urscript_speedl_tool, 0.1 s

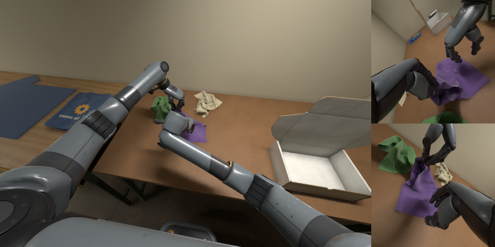R -10 550 416, -1 100 -2, 42 2 91, 34, tips 17 21 124, 26 72 125, 6 72 125, -15 73 121. L -49 505 556, -1 100 0, -99 -1 11, 0, tips 15 -36 124, 24 -50 125, 6 -51 125, -13 -48 121. Base. Head 9 49. Camera 624, 0 75 66, 100 0 0

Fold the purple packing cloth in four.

speedl(in_tool([0.110, 0.013, 0.011, -0.03, 0.00, -0.15]), a=5) # right
rq_move(164) # right
set_thumb([0.000, 0.000, 0.000]) # right
set_index([0.000, 0.000, 0.000]) # right
set_middle([0.000, 0.000, 0.000]) # right
set_ring([0.000, 0.000, 0.000]) # right
speedl(in_tool([0.000, 0.000, 0.000, 0.00, 0.00, 0.00]), a=5) # left
rq_move(255) # left
set_thumb([0.000, 0.000, 0.000]) # left
set_index([0.000, 0.000, 0.000]) # left
set_middle([0.000, 0.000, 0.000]) # left
set_ring([0.000, 0.000, 0.000]) # left
set_base([0.000, 0.000, 0.00])
set_head([0.00, 0.00])
